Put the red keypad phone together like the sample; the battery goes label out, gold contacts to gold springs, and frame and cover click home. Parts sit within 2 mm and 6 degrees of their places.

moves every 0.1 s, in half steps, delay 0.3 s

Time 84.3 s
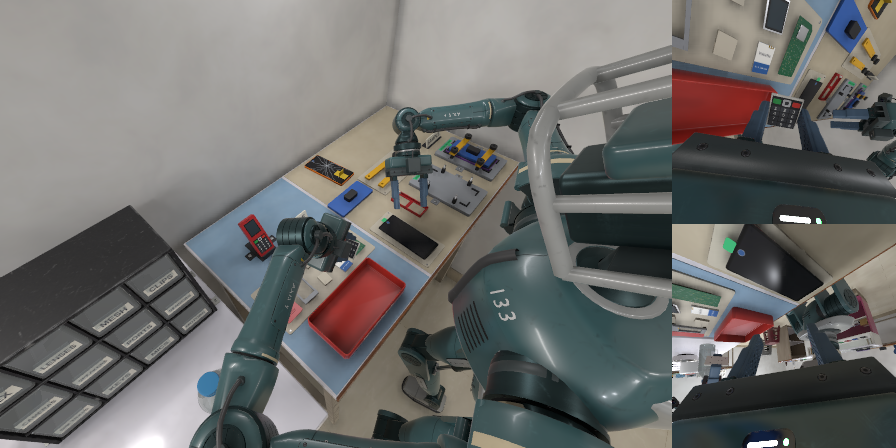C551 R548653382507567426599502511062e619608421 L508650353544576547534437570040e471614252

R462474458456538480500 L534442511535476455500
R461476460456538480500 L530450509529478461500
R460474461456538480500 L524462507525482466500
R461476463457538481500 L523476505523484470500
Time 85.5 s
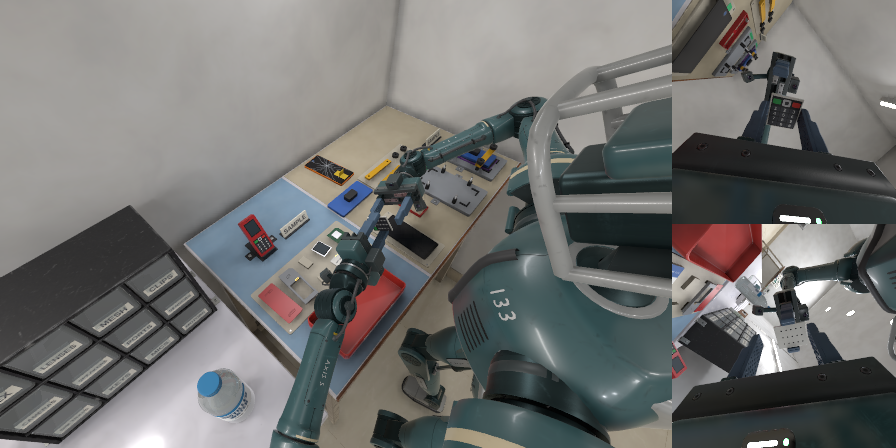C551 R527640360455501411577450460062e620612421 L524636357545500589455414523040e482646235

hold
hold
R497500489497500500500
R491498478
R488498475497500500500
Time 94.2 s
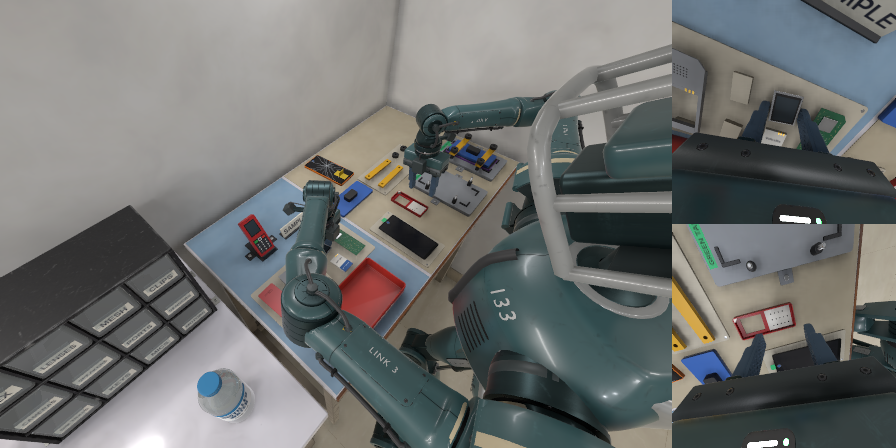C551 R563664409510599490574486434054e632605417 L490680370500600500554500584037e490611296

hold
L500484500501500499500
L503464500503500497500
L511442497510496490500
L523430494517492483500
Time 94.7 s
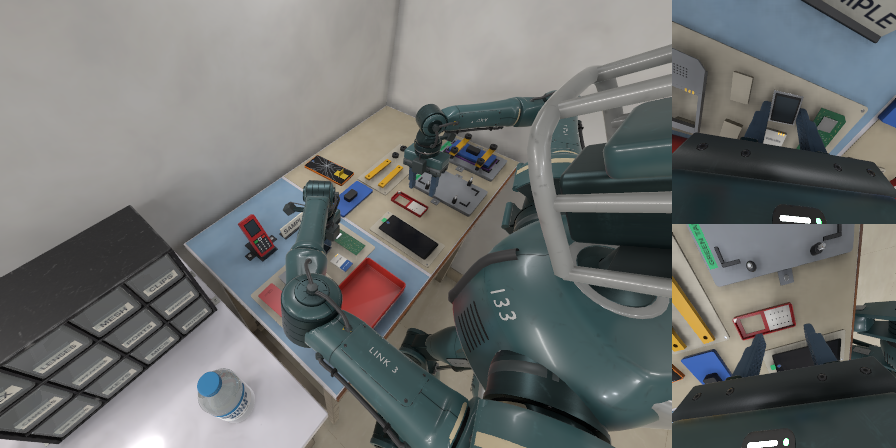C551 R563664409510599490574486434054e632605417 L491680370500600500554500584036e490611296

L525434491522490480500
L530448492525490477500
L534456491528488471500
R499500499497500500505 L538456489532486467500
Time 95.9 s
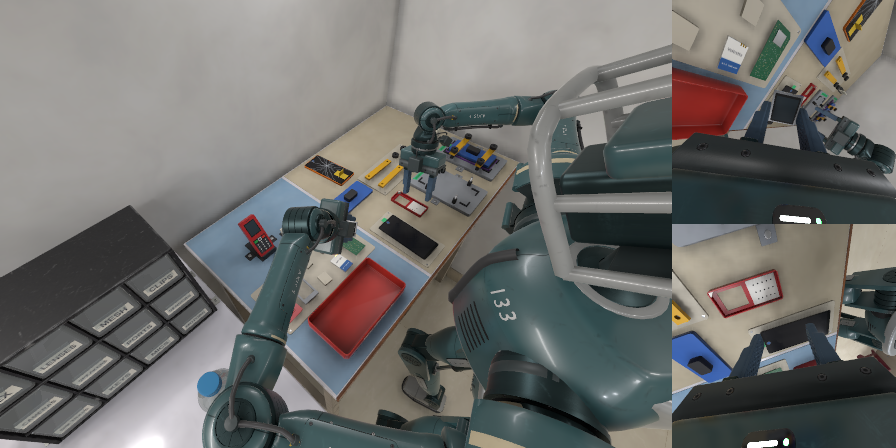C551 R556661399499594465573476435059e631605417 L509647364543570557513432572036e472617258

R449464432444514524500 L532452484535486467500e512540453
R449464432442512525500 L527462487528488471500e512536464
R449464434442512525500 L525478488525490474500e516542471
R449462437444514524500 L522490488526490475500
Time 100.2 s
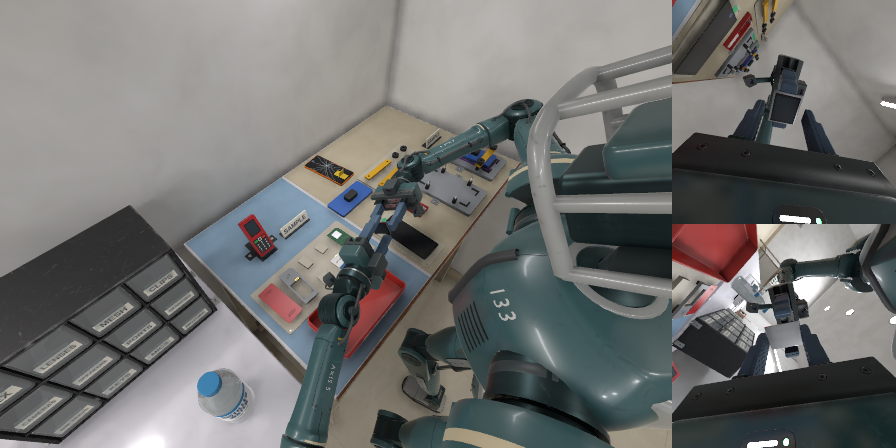C551 R525640355456500410577450461044e618613421 L525638356545500589455413523057e484649234

R534542569558496483500 L453502422474510522500
R535546576562494482500 L450500422468512527500
R537546580563494480500 L443502412461514535500
R537546583565494482500 L436502402456516540500e489410451
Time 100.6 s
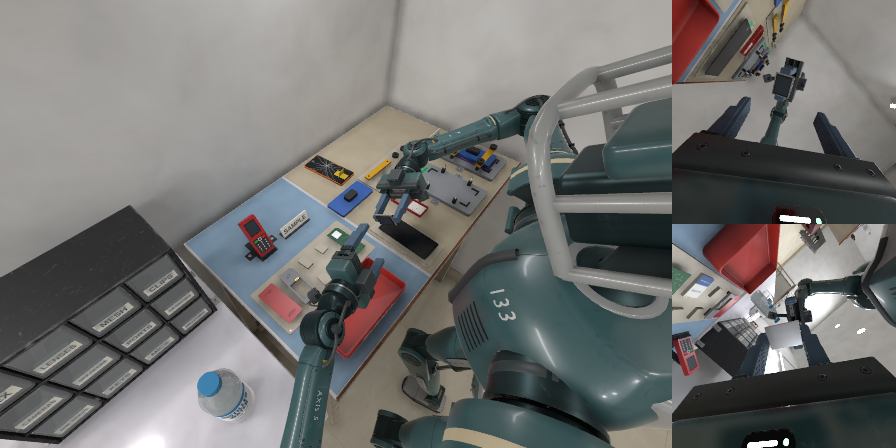C551 R530644366458522412575454453044e624609420 L517638344547511587463412531093e484644221

R538544581565496482500 L433502397454516542500e495416459
R538542584565496482500 L429500395454516542500e499430466
R537540586563494480500 L429500395453516541500e500442477
R536538581559494482500 L427500394453516541500e500446486
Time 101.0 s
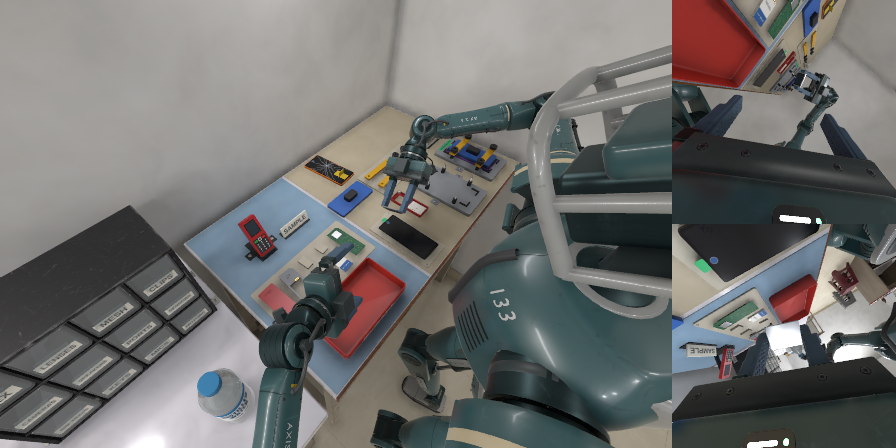C551 R537654382467563430572470438044e630606418 L506638325548544575487418556110e482628209

R533534573553496485500 L427498394453518541500
R530530564549496486500 L424496391453518541500
R525528558544496486500 L423494393453516541500
R522534552538496489500 L426494398456514540500
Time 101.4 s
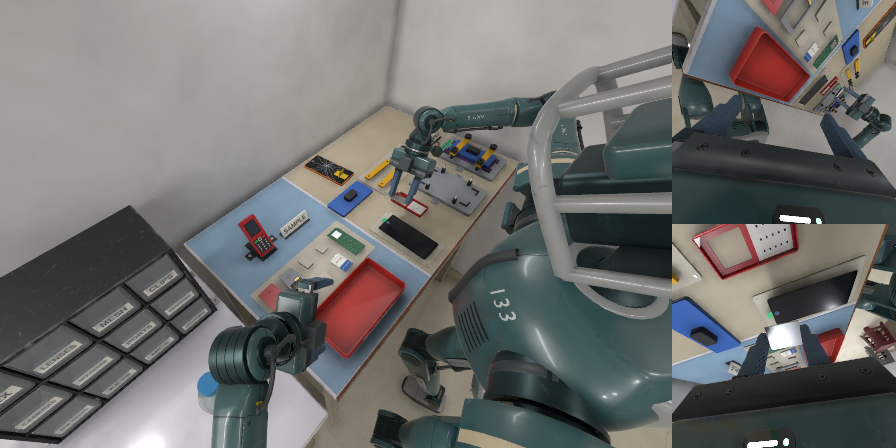C551 R545662399479591464572490431044e632606417 L492638304537578550516441579110e482615204

R522546549535496489500 L435492409460514536500
R519548538528498491500 L448492427467512529500
R507542521 L464496451476508519500
R503528508504500499500 L480498472486504512500
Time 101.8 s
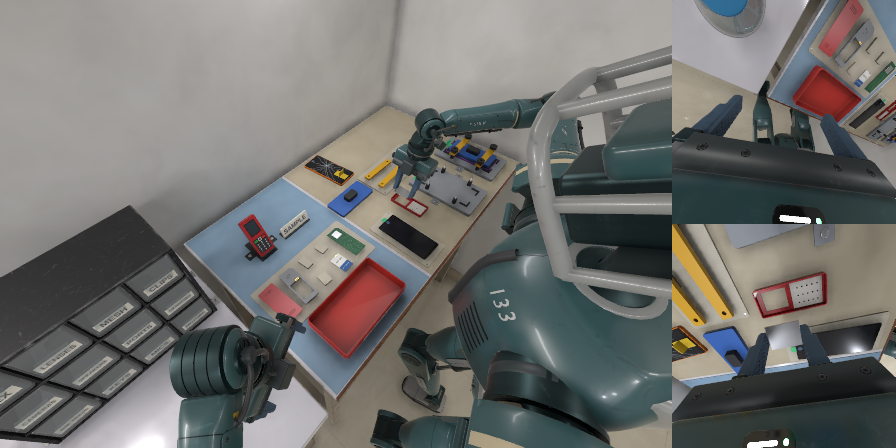C551 R550668412488599494574505432044e632606417 L476637282515597518538477590110e483608201

L491500489
R500502500
hold
hold
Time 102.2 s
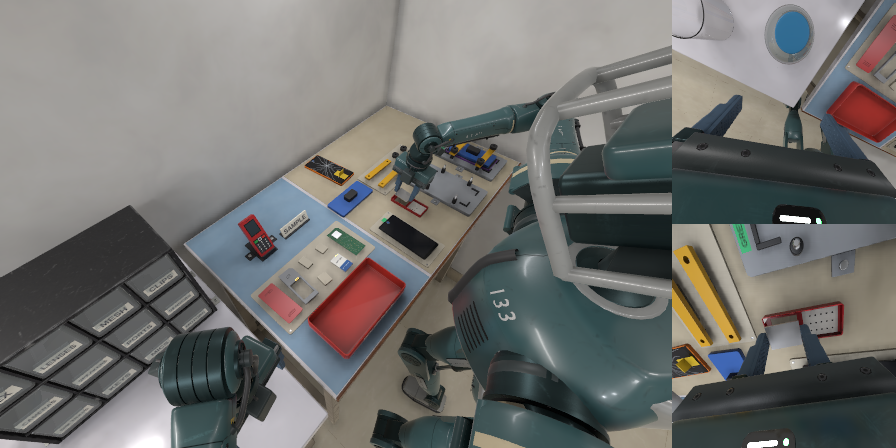C551 R553677417492599507575511434044e631607417 L468636270501600501545499589110e483606200

hold
R500508500501500501500
R500516500
R500516500
R500512500
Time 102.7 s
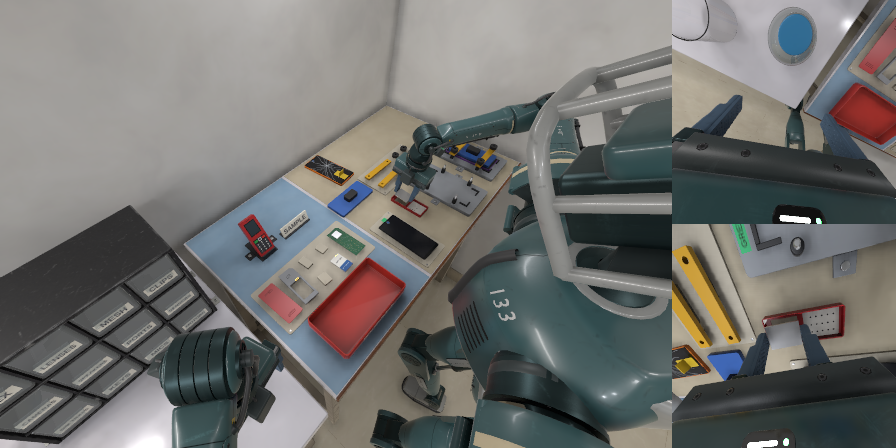C551 R553677418492599507575511434044e631607417 L468636270500600500545500589110e483606200

R500508500
R500508500
hold
hold
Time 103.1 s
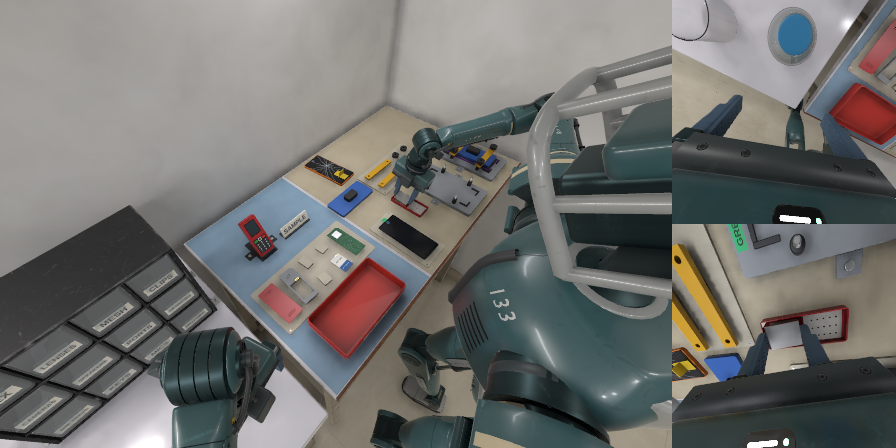C551 R553680418491599508575512434044e631607417 L468636270500600500545500589110e483606200

hold
R500500500499500501507
hold
R500500500500500500500
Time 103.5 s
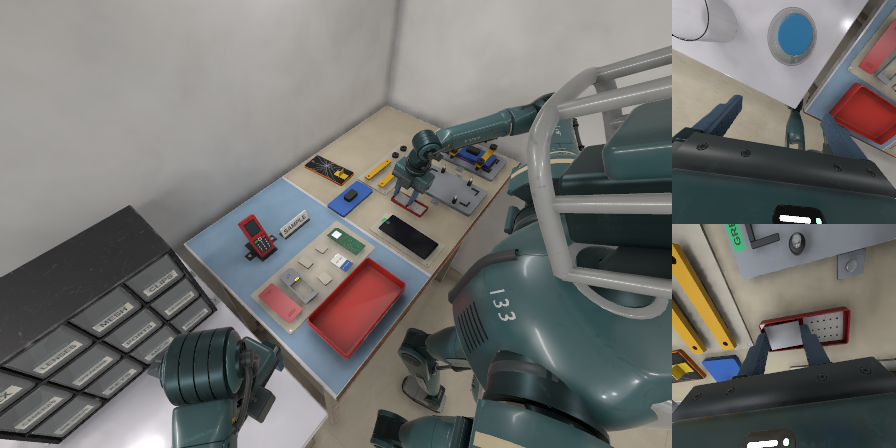C551 R553681418491599508575512434044e630607417 L468636270500600500545500589110e483606200

hold
hold
hold
R500480500
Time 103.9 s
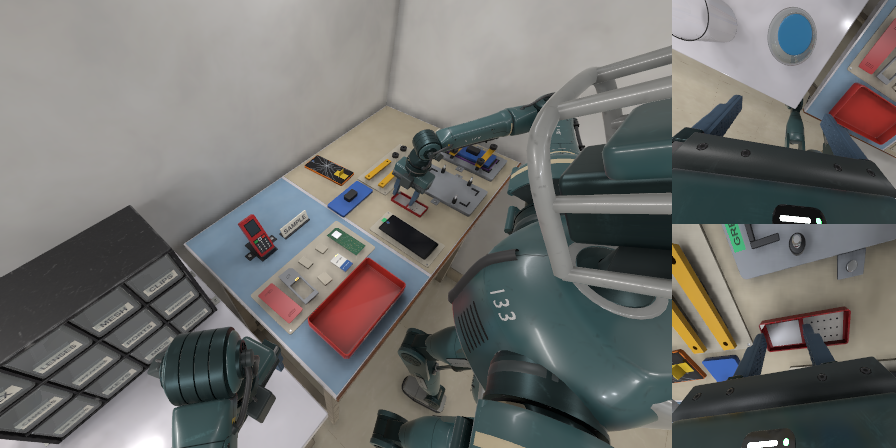C551 R553681418491599507574512434051e631607417 L468636270500600500545500589110e483606200

R499462499
R496456496500502500500
R491460492499508499500
R480466483497520500500
R468472472497530500500
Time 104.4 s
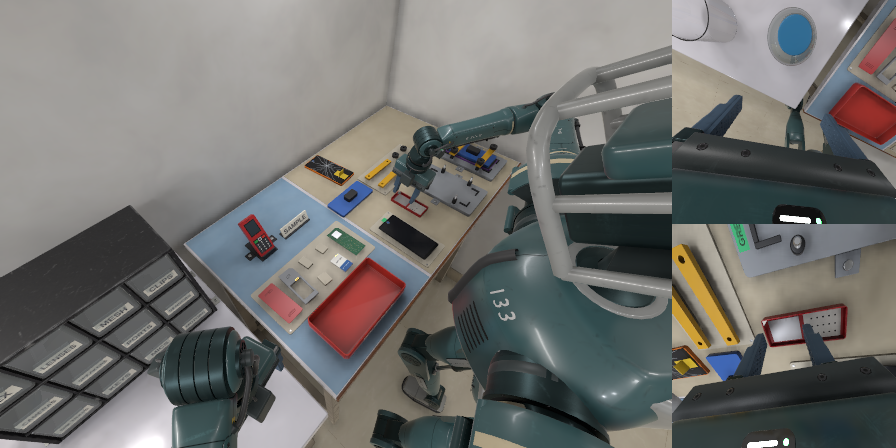C551 R553677417491599507575512434051e631606417 L468636270500600500545500589110e483606200

R463484464497536500500
R458492463497540500500
R450498457496548499500e430508521
R440500447493558499500e410510519
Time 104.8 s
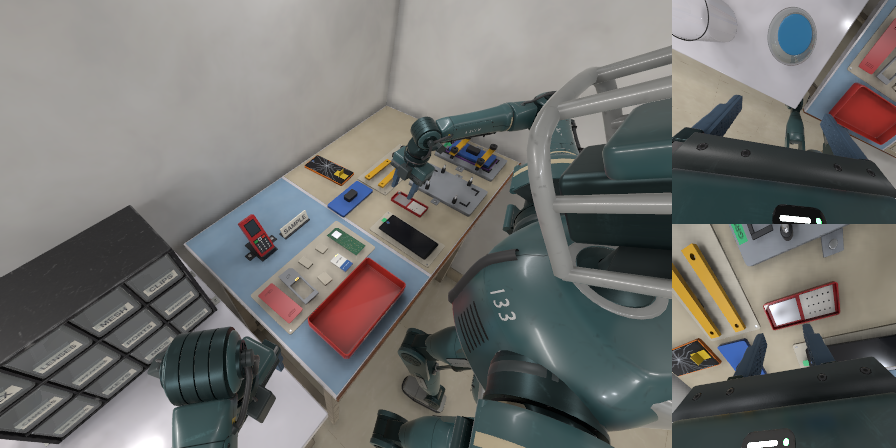C551 R549670414492599507565511425051e628607418 L468636270500600500545500589110e483606200

R427500435493568499500e396514516
R421500427493578499500e386520509
R418500424494580500500e383514501
R419500428494578500500 L500500500
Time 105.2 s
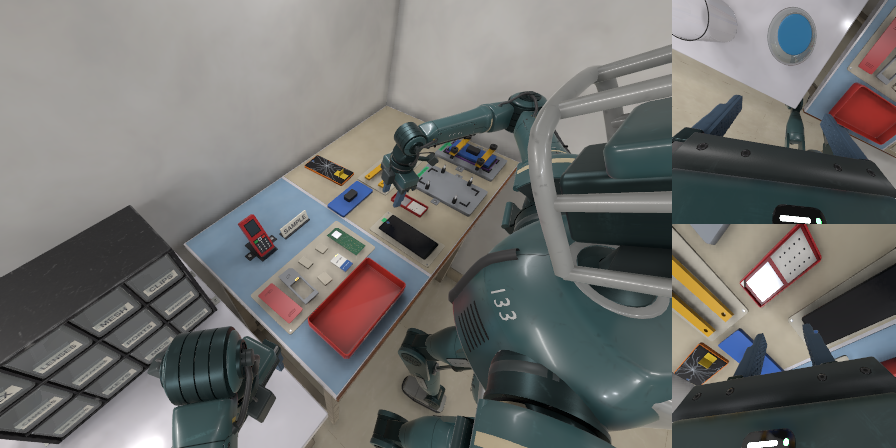C551 R539669405495600507537508407051e613609422 L468636270500600500545500589110e483606200

R431500439494566500500
R445500450494556500500
R454504458494546500500
R458510463496540501500
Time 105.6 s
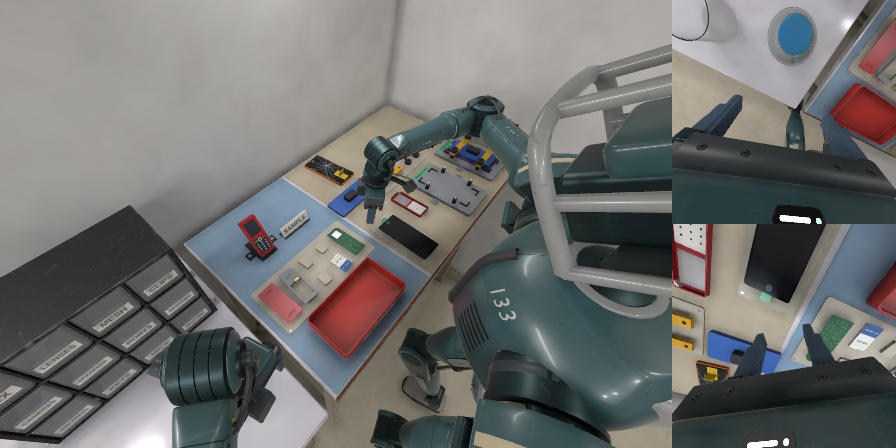C551 R522669390499600504482504402051e589612423 L468636270500600500545500589110e484606200

R463522467497536500500
R467532471497532500500
R478534479497520500500
R490530490499510501500
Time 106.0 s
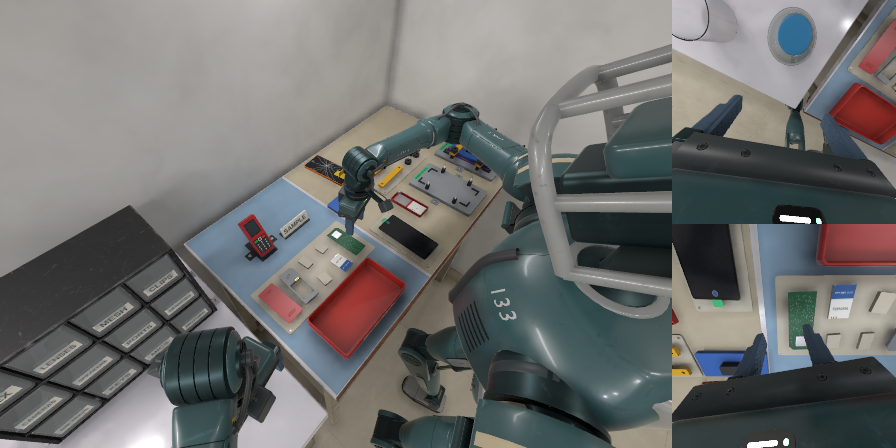C551 R511670380500600501449501414051e575615419 L468636270500600500545500589110e483606200

R499518499
R500506500500500500500
hold
hold
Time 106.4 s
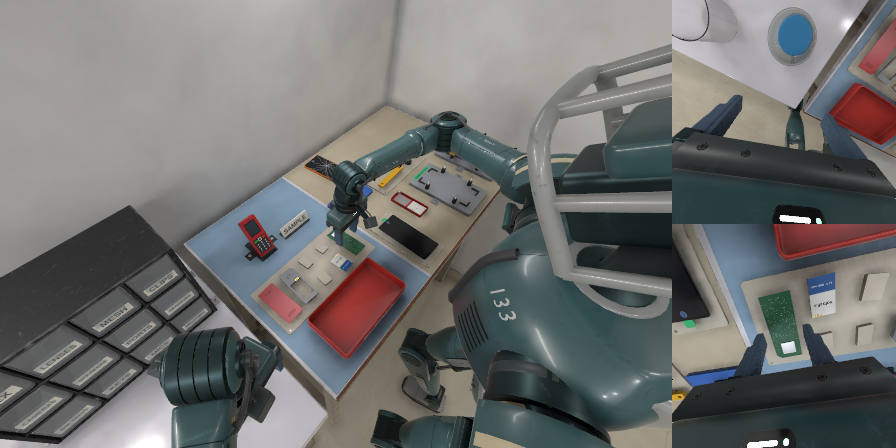C551 R507676376500600500436500423051e570619417 L468636270500600500545500589110e483606200

R501508501500498500500
R503516503
R501520504500498500500
R500518503
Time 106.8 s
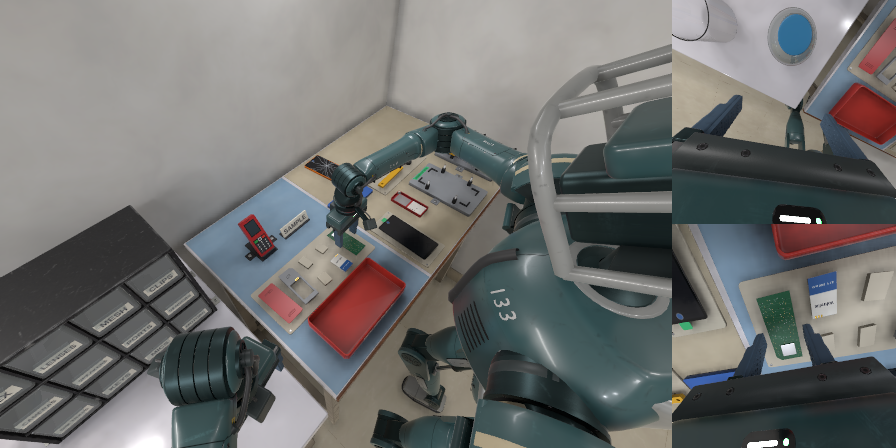C551 R507677376500600500436500423051e570619416 L468636270500600500545500589110e483606200

hold
hold
hold
R500500500500500500497
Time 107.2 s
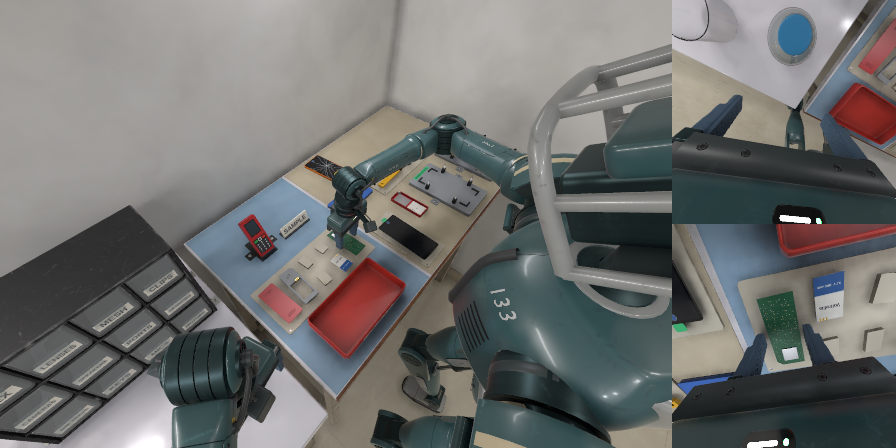C551 R507681376500600500437500422051e570621416 L468636270500600500545500589110e484606200

R500500500500500500496
hold
R500500500500500500497
hold
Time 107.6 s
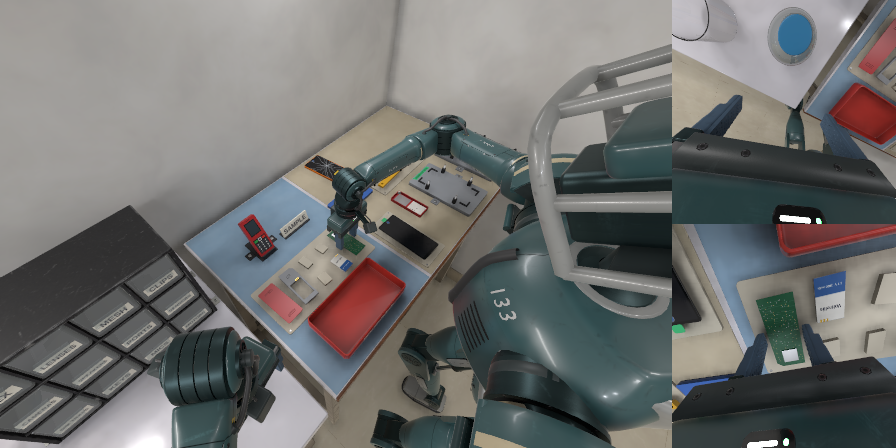C551 R507681376500600500437500422047e570621416 L468636270500600500545500589110e484606200

R500500500500500500497
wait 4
R501484501
R507464504
R531444516
